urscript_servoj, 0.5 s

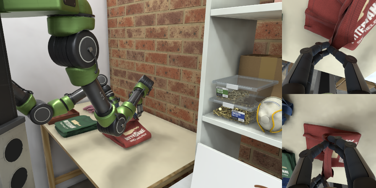R joints 17 23 92 43 -100 111, 621 -302 111, 9 3 -100, -44 -90 -6, 0, tips 0 -8 145, 12 5 147, -12 4 147. L joints -38 31 81 38 -95 119, 497 -192 113, -2 -1 -100, -33 -95 1, 0, tips 0 4 145, 12 -7 146, -12 -4 146. Torso joints 603. Base. Camera -552 -565 587, 95 18 -27, 19 -98 0
servoj([0.2961, 0.4095, 1.6105, 0.7498, -1.7371, 1.9443]) # right
rq_move(255) # right
set_thumb([0.000, -0.008, 0.145]) # right
set_index([0.012, 0.005, 0.147]) # right
set_middle([-0.012, 0.004, 0.147]) # right
servoj([-0.6621, 0.5449, 1.4084, 0.6697, -1.6656, 2.0696]) # left
rq_move(255) # left
set_thumb([0.000, 0.004, 0.145]) # left
set_index([0.012, -0.007, 0.146]) # left
set_middle([-0.012, -0.004, 0.146]) # left
set_torso([0.603])
set_base([0.000, 0.000, 0.0000])

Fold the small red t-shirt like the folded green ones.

servoj([0.1910, 0.5028, 1.3407, 0.6802, -1.6471, 1.8971]) # right
set_thumb([0.000, 0.023, 0.125]) # right
set_index([0.012, -0.020, 0.131]) # right
set_middle([-0.012, -0.021, 0.132]) # right
servoj([-0.5668, 0.5268, 1.2999, 0.6791, -1.6259, 1.9037]) # left
set_thumb([0.000, -0.026, 0.124]) # left
set_index([0.012, 0.019, 0.133]) # left
set_middle([-0.012, 0.018, 0.133]) # left
set_base([0.000, 0.000, 0.0005])
